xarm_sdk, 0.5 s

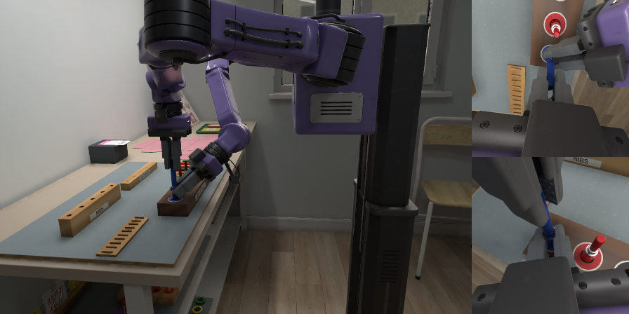R 423 109 868, 67 47 -57, 58 -82 0, 14. L 430 113 942, 0 0 -100, -100 5 0, 11. Base. Camera 158 915 1183, 13 -96 -26, -99 -13 -3
right.set_servo_cartesian([422.6, 108.7, 868.0, -179.7, -54.9, 35.1])
right.set_gripper_position(125)
left.set_servo_cartesian([429.6, 113.3, 942.4, -180.0, 0.0, -93.1])
left.set_gripper_position(104)
base.move(0.0, 0.0, 0.0)

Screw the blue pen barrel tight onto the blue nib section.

right.set_servo_cartesian([422.5, 108.6, 867.7, -179.8, -55.1, 35.1])
right.set_gripper_position(0)
left.set_servo_cartesian([429.8, 113.4, 942.3, -180.0, -0.2, -164.2])
left.set_gripper_position(58)
